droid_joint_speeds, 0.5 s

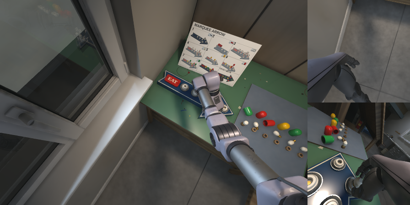R joints 26 12 48 -4 -109 156, 403 -441 891, 0 0 -100, -97 -26 0, 33, tips 15 22 124, 23 71 125, 5 71 125, -11 40 65, -27 38 57. L joints -34 0 51 6 -32 0, -167 255 660, -79 -9 -61, -61 -3 79, 96, tips 15 12 123, 26 -105 124, 5 -106 125, -16 -106 122, -40 -102 103. Torso joints 646. Base. Camera 214 -15 1733, 35 -10 -93, -27 -96 0

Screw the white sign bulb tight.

[-0.62, -0.12, 0.80, -0.76, 0.66, -1.61, 0.65, 0.000, 0.000, 0.000, 0.000, 0.000, 0.000, 0.000, 0.000, 0.000, 0.000, 0.000, 0.000, 0.000, -0.001, 0.002, 0.00, 0.00, 0.00, 0.00, 0.00, 0.00, 0.00, 0.000, 0.000, 0.000, 0.000, 0.000, 0.000, 0.000, 0.000, 0.000, 0.000, 0.000, 0.000, 0.000, 0.000, 0.000, 0.000, 0.000, 0.000, 0.000]
